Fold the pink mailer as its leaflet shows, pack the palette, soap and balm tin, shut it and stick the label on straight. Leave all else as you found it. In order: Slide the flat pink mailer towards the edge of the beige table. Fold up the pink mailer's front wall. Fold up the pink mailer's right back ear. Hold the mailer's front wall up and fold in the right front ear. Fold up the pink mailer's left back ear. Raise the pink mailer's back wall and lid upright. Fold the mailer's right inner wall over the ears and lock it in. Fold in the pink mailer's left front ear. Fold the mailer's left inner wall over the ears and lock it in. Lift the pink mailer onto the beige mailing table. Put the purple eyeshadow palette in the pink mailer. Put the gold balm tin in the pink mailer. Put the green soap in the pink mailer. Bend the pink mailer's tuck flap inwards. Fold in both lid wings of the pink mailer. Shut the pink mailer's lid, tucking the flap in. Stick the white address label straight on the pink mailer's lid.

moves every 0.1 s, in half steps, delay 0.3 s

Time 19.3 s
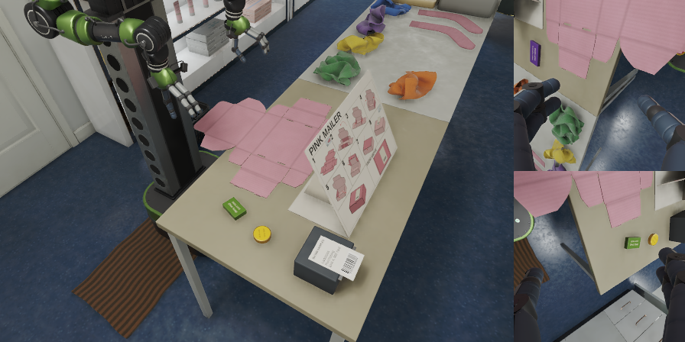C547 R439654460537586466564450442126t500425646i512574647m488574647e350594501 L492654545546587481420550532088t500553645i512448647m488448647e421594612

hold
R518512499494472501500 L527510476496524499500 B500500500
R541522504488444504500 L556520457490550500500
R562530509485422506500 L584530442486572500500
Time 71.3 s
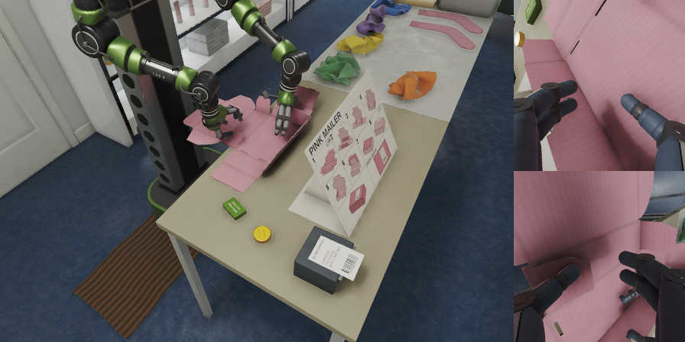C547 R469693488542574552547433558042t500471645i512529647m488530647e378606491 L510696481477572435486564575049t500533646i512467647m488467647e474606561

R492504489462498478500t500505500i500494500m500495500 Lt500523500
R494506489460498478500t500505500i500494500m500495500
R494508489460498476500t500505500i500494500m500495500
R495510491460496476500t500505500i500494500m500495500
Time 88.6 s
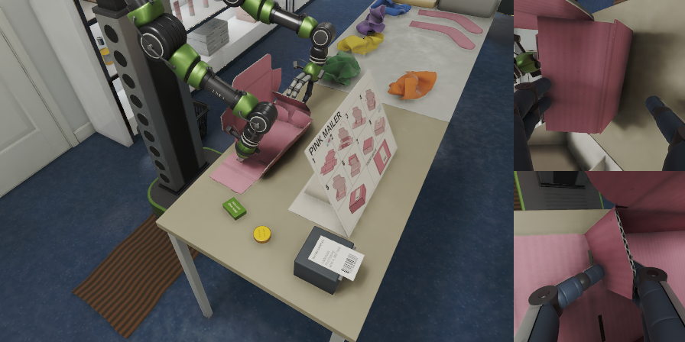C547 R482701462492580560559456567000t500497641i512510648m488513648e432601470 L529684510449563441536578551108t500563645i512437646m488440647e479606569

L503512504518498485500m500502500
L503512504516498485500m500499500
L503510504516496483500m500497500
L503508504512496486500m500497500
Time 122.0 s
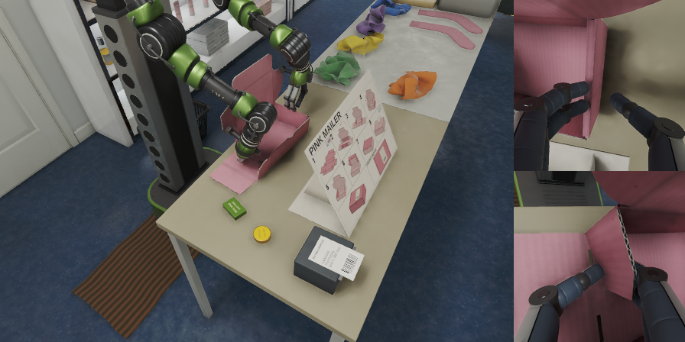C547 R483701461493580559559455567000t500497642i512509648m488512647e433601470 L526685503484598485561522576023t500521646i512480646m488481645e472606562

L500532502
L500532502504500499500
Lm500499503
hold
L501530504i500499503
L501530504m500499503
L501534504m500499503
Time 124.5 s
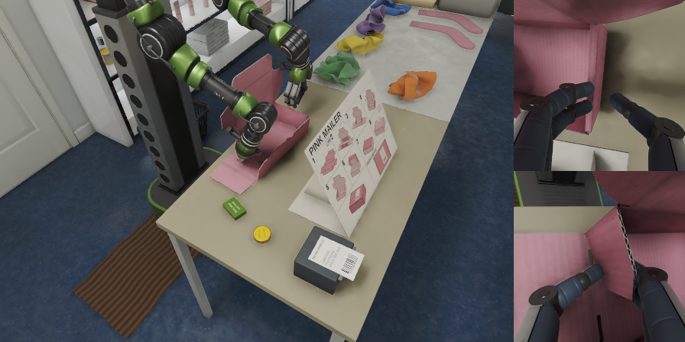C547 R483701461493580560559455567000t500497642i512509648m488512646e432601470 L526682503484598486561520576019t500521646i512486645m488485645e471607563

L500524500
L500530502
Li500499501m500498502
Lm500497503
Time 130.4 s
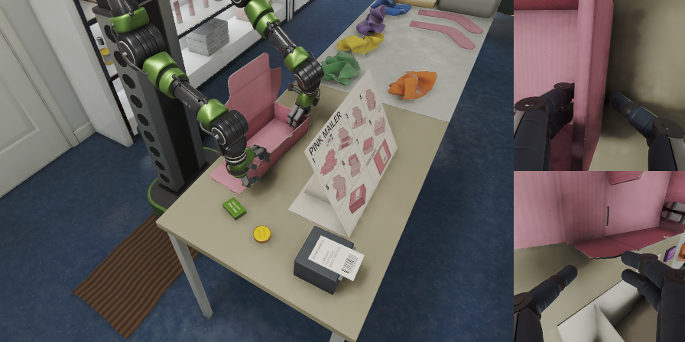C547 R494689429543576549537436567050t500466645i512533647m488533647e417605469 L528700497469595495561524576023t500520645i512480647m488481647e488597543

hold
hold
L497500505t500502501
hold
hold
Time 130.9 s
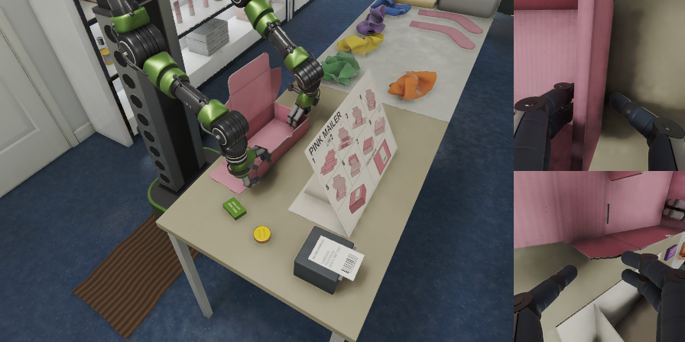C547 R495690429543576549538436567050t500466645i512533647m488533647e417606469 L528700497469595495561524576023t500520645i512480647m488481647e488597543

L497500505
hold
hold
R500500502 Lt500498500i500503500m500503500
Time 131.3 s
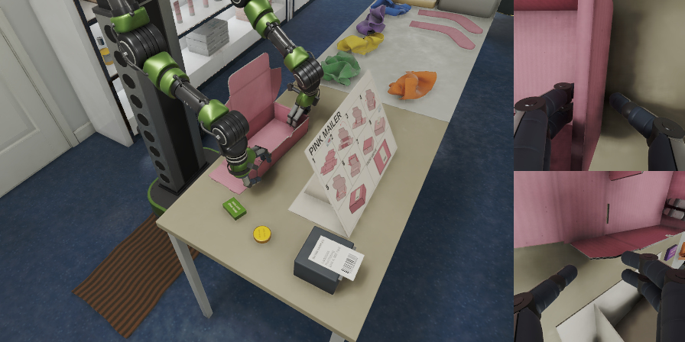C547 R495690429543576549538436567050t500466645i512533647m488533647e417606469 L527700497469595495561524576023t500520645i512480647m488481647e487597543

L501500504t500495500i500505500m500506500
Li500505500
R503498506 L500500502t500495500i500506500m500506500
R514498524 L500504500t500495500i500506500m500506500
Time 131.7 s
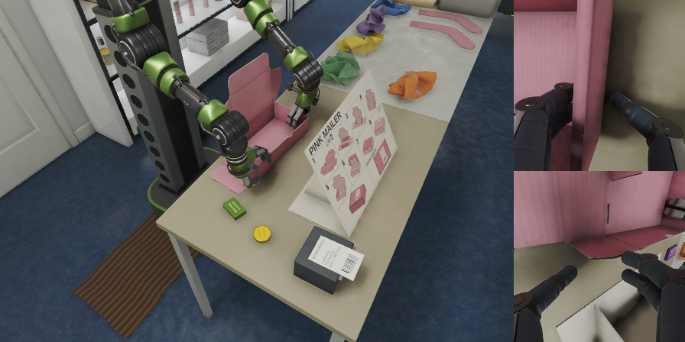C547 R495690429543576549538436567050t500466645i512533647m488533647e417606469 L527700497469595495561523576021t500519645i512481647m488482647e487597543

R523498545 L498508502t500495500i500503500m500503500
R515498558 L498508502t500495500i500500499m500500499
R497498561 Lt500495497i500506497m500507497
R477498562 Lt500484492i500517493m500517493
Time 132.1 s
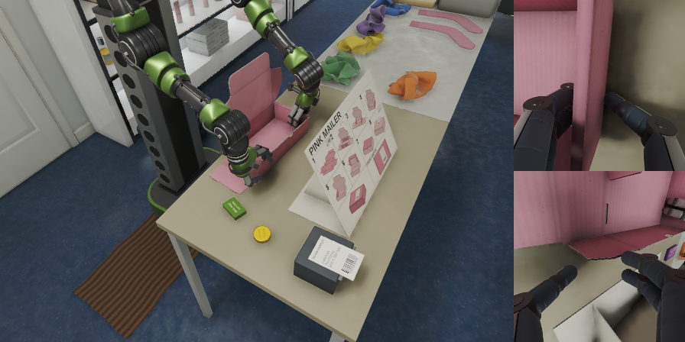C547 R496690431543576549538436567050t500466645i512533647m488533647e417606469 L528701497469595495561524576009t500513645i512487647m488488647e487597543

R467498564 Lt500475484i500525488m500526487
R472498569 Lt500472482i500525487m500527486
R485498573 Lm500525488
R505498574t500501501 Lt500473483
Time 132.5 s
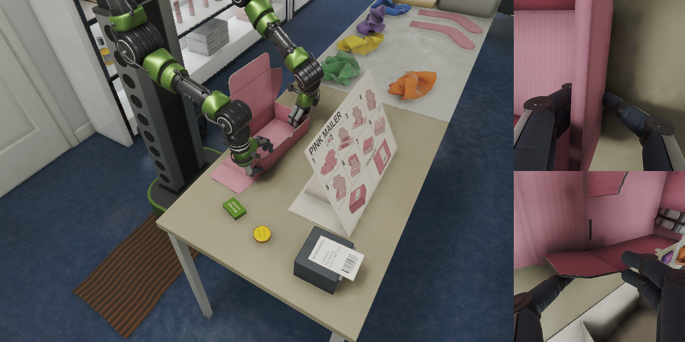C547 R496689441543576548538436567050t500465645i512533647m488533647e414607474 L528701497469595495561524575005t500510644i512488646m488489646e488596543

R523498571
R540498563
R552498551
R564500535
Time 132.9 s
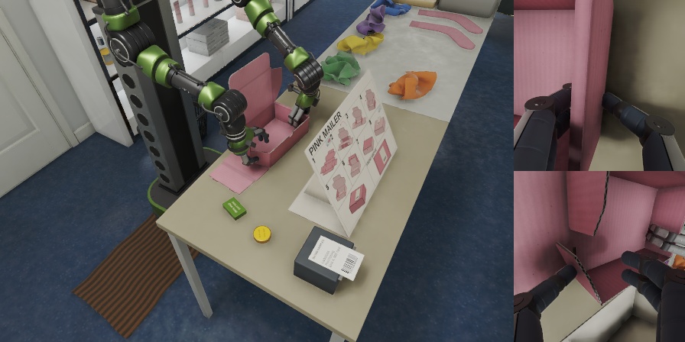C547 R494689453543576548538436567050t500465646i512533647m488533647e406608480 L528701497469595495561524575004t500509644i512489646m488490645e488597543

R568500520
R556500508
R536500500t500502499
hold
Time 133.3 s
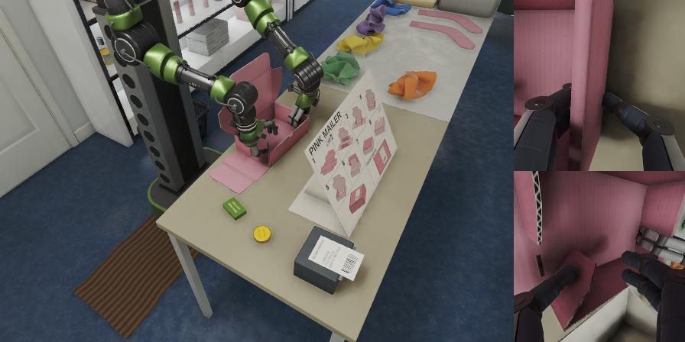C547 R502689461543576548538436567051t500465646i512533647m488533647e409608480 L528701497469595495561524575004t500509644i512489646m488490645e488597543

R506498499
hold
hold
hold
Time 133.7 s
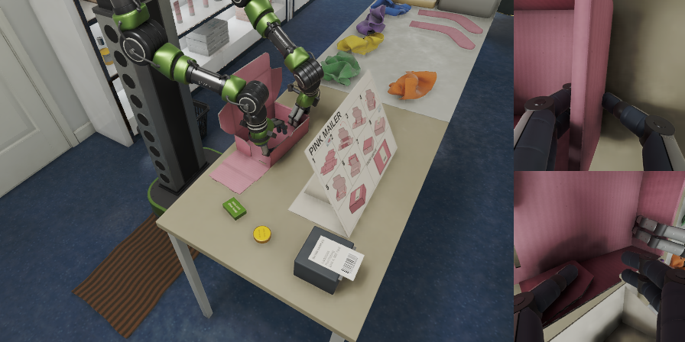C547 R509690462543576549538436567049t500467645i512533647m488533647e416607478 L528701497469595495561524575004t500509644i512489646m488490645e488597543

R471496498500498500500t500504500i500496500m500496500
R444494494t500512500i500488500m500488500
R424496481i500488500m500488500
R426494467t500512500i500488500m500487500
R436486455502502502500t500503499i500497499m500497499
R448474451503506506500t500514495i500489496m500489496
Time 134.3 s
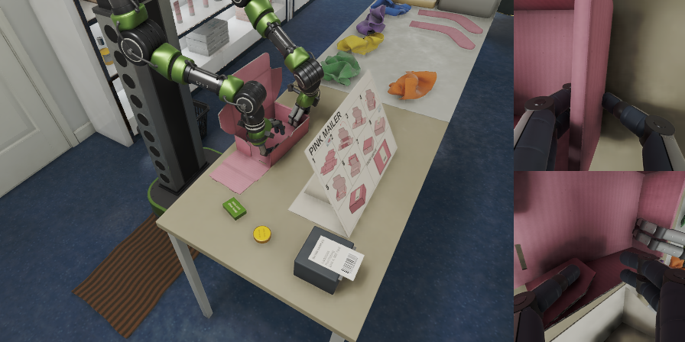C547 R505689461543576549537436567041t500471645i512529647m488529647e413607479 L528701497469595495561524575004t500509644i512489646m488490645e488597543

R457454460508510511500t500524489i500481493m500481493
R462442465510514515500t500530484i500476490m500476490
R458460454510510515500t500493504i500505503m500504503 L495502507500498500500
R449492435507502509500i500510505 L494498511500496500500
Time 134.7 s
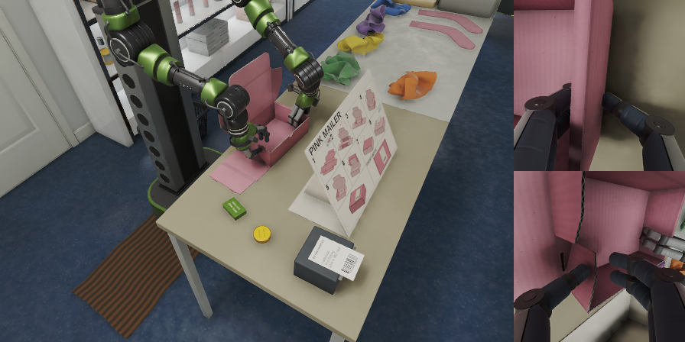C547 R494687455543576549539435566019t500482644i512518645m488518646e406608481 L528701497469595495561524575004t500509644i512489646m488490645e488597543

R438522410505494505500i500510505 L492498515502494500500
R428534398505490503500 L491498518502494500500
R422538391505488503500 L489498520502494500500t500475485i500523488m500523489
R422538391504488501500t500499501 L487500520500494500500i500524488
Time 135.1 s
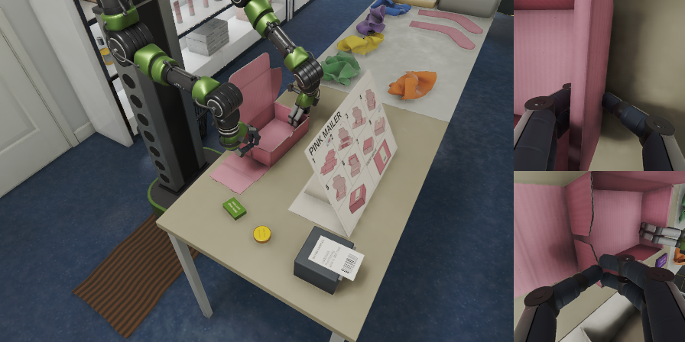C547 R487680446540576551547435560003t500491642i512511645m488511645e406608480 L528701498469595494560524576003t500509644i512489646m488490646e487597544

R430540400502490502500 L489500520500492500500t500473483i500525487m500524488
R442538416502492500500 L489498520500492502500t500478488i500521490m500520491
R463526447500494500500 Lt500480489i500519491m500519492
R482512474 Lt500482491i500518492m500517493
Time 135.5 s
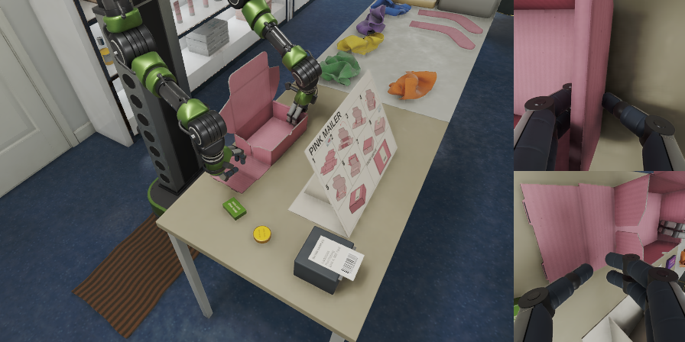C547 R474687429536575556544434560014t500484645i512515647m488515646e410607472 L526701501470595493558524578004t500510644i512489646m488490646e485600547

Lt500481490
hold
hold
hold
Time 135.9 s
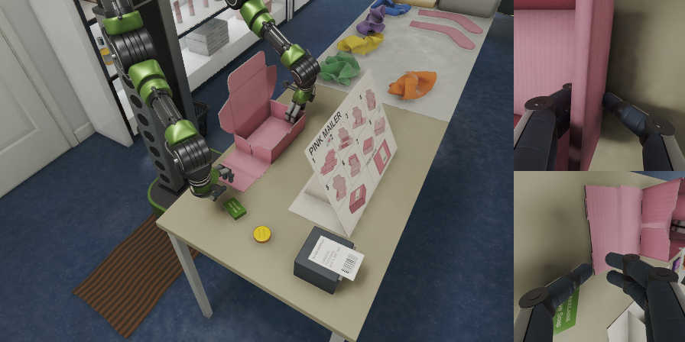C547 R467692417534574559541433561015t500484646i512515647m488515646e413605463 L525701503469595492555524580004t500510644i512489646m488490646e483601550

hold
hold
R500498502
L500498502
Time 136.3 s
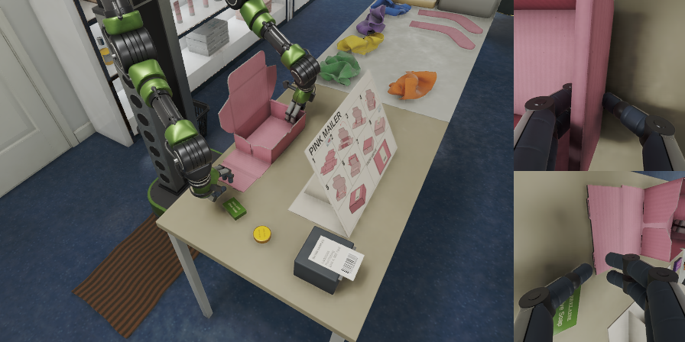C547 R467692417534574558541433562015t500484646i512515647m488515646e413605463 L525701503469595492555524580004t500510644i512489646m488490646e483601550

hold
R500498502
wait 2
R499500504 L501498504493500505500
R497500505500502500500 L503500506485500510500
R495500507 L503500508478500516500
R495500507 L503500508476500516500
R495500507500502500500 L503498508474500516500
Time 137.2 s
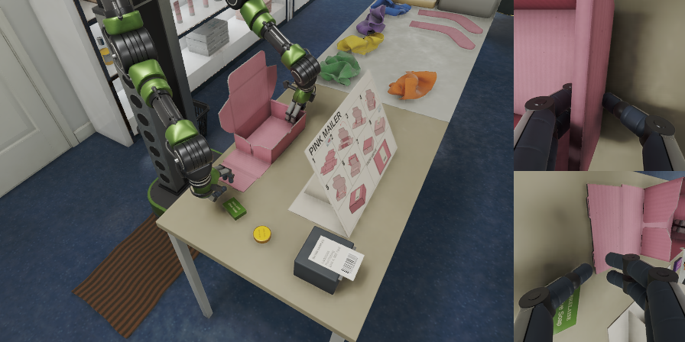C547 R467692417534574558541433562015t500484646i512515647m488515646e413605463 L525701503469595492555525580004t500510644i512489646m488490646e483601550

R497502509 L503498508476500516500t500482491i500520491m500518492
R507502519504502499500 L501498506484500513500
R517504532506500497500 L501498504491500505500
R525506541507500495500
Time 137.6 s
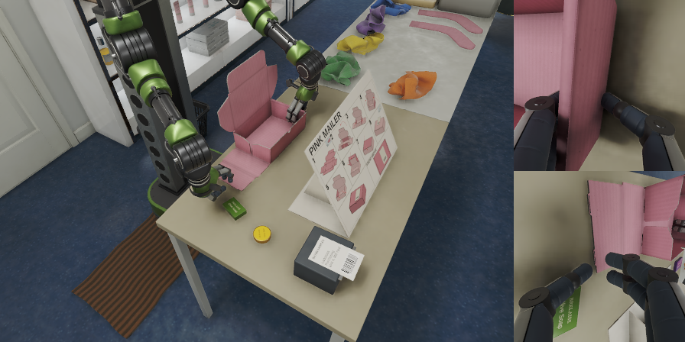C547 R466692418534574558542433561015t500484646i512515647m488515646e412605464 L526701503460589478551542575004t500509643i512488647m488489647e484602555

R527506542509500493500 L498498502498500500500
R527502542509500493500
R526500540511500492500
R519498529
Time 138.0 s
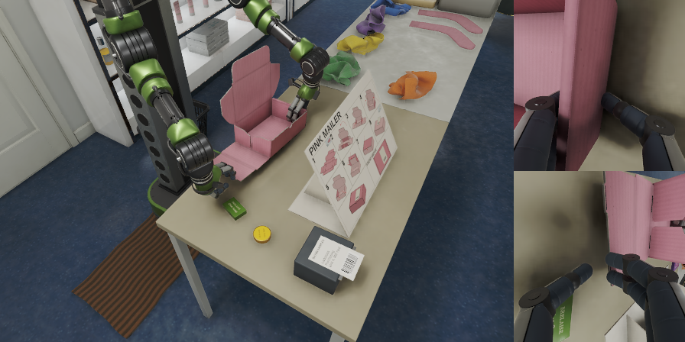C547 R469693423536572560541430559015t500484646i512515647m488515646e412606466 L526701504456586473550548572004t500509644i512488647m488489647e484602556

hold
hold
hold
hold
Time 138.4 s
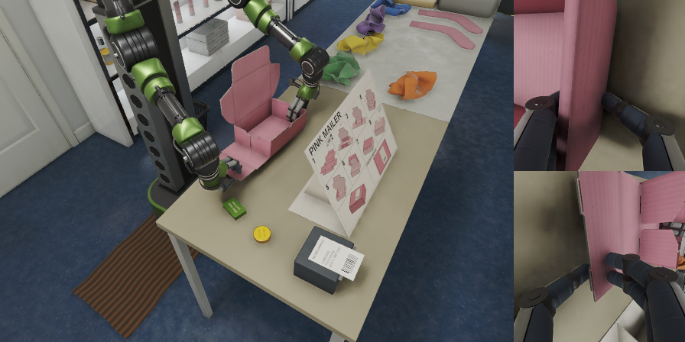C547 R473693429538567563539426555015t500484646i512515647m488515646e413606466 L526701504456586473550548572004t500509644i512488647m488489647e484602556

Lt500483492i500520490m500519491
R498498498
R485494482496500503500
R472490462493500505500
R461488447491500505500
R459488446491500505500
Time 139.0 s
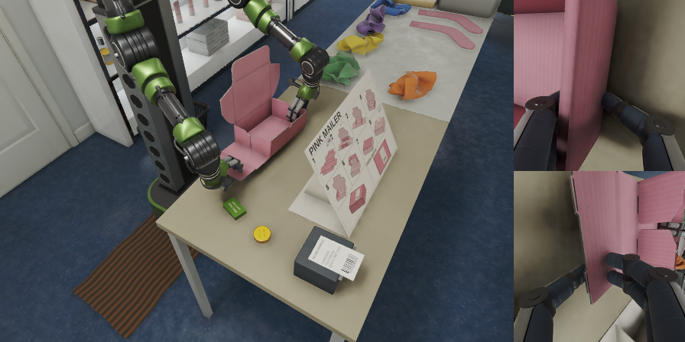C547 R474693429538567564539426555015t500484646i512515647m488515646e413606466 L526701504456586473550548572004t500509644i512488647m488489647e484602556

R470492462 L500498502493500505500
R483496480496500503500 L501498504487500510500
L503498506482500513500
L503498508480500513500
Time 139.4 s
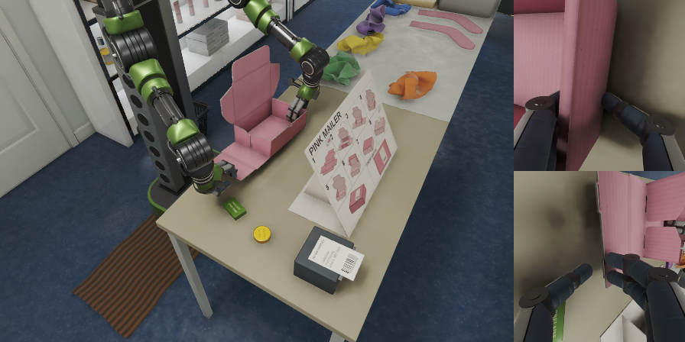C547 R469692421537570561541429558015t500484646i512515647m488515646e412605465 L526701504456586473550548572004t500509644i512488647m488489647e484602556

L503498508480500513500
L503498508482500513500
R498498502 L501498506487500510500
hold
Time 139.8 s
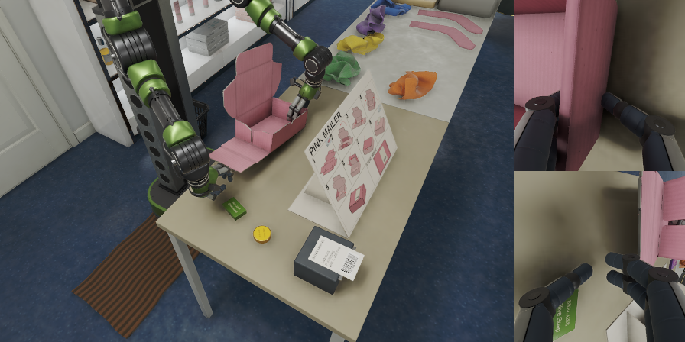C547 R466692419536572560541430559015t500484646i512515647m488515646e412605464 L526701504451580466546557568004t500510644i512488647m488489647e486602557

L498498502
hold
Lt500484492i500521489
R501498504
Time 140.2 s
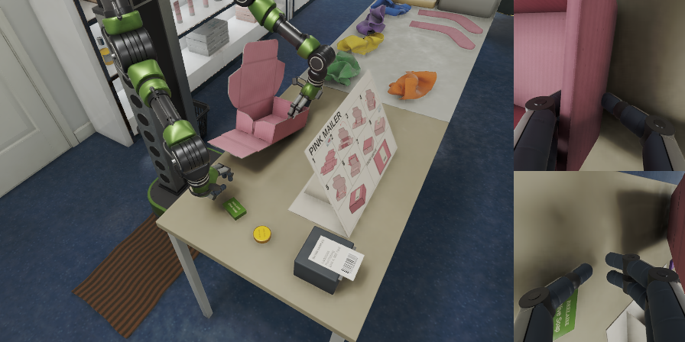C547 R467691419536572560541431559015t500484646i512515647m488515646e412605464 L526701505446574460543565563004t500510644i512488647m488489647e488601558

R511500517504500497500
R521502533505500495500
R529504546507500495500
R532502550509500495500
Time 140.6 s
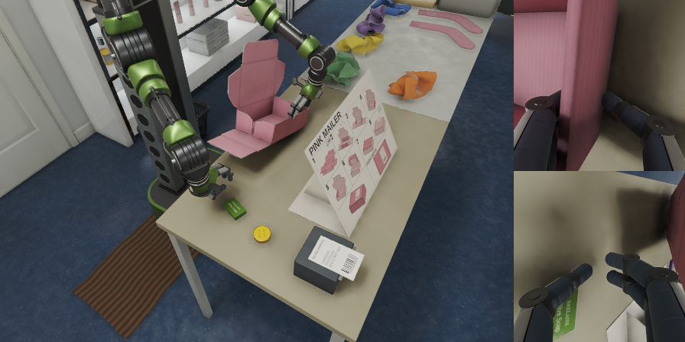C547 R466691419536572560541431559015t500484646i512515647m488515646e412605464 L526701505446574460543565563004t500510644i512489647m488489647e488601558

R532500550507500495500
R532498548507500495500
R521498533
R511498519
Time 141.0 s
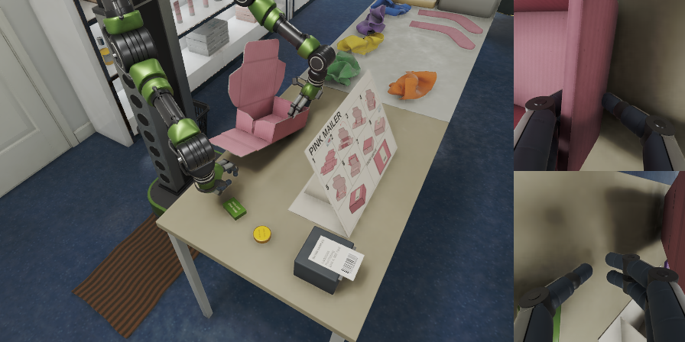C547 R471692425537569562540427556015t500484646i512515647m488515646e412606466 L526701505446574460543565563004t500510644i512489646m488489647e488601558

hold
hold
hold
hold
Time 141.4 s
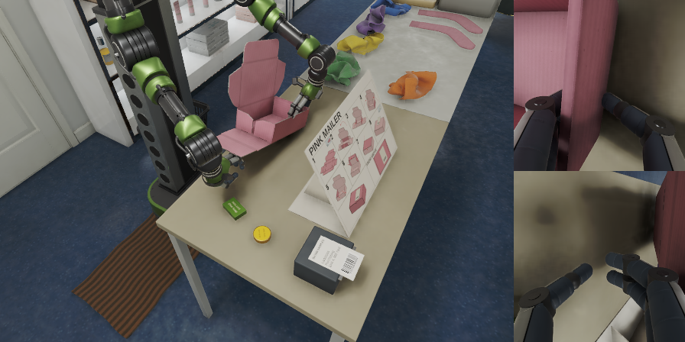C547 R475692431539566564538425554015t500484646i512515647m488515646e413606467 L526701505446574460543565563004t500510644i512489646m488489647e488601558

hold
L498498498509500493500t500492497i500511496m500510496
L495496497520500485500t500500501i500501500m500501500
L493496495527500480500t500501500i500498500m500499500
L491496495531500479500t500502500i500497500m500497500
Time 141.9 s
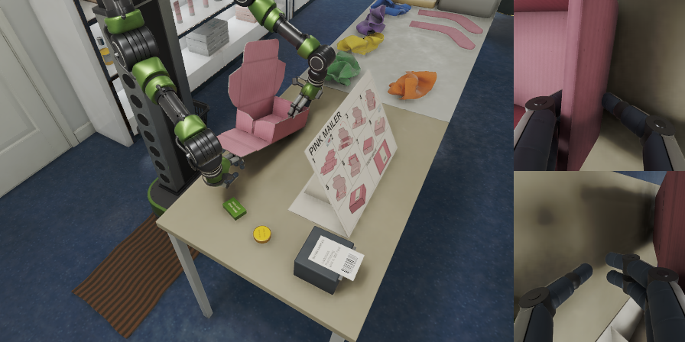C547 R475692431539566565538425554015t500484646i512515647m488515646e413606467 L526701505446574460543565563004t500510644i512489646m488489647e488601558

L493498493531500479500t500503499i500496499m500496499
L495498493531500479500t500508500i500492500m500491500
L497498492531500477500t500518501i500485500m500481500
L497496492531500477500t500522501i500480500m500472499
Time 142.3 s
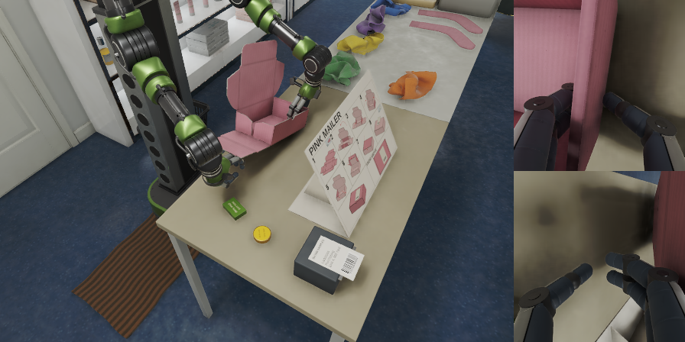C547 R475692431539566565538425554015t500484646i512515647m488515646e413606467 L526700504454584470548552571009t500512645i512487647m488487647e485602557

L499496494531500475500t500520501m500475498
L503496493528500473500t500518501m500482498
R500496502 L507494495528500471500t500514500m500490498
R500492502500498502500i500501500 L507494493526500474500t500507500m500495500
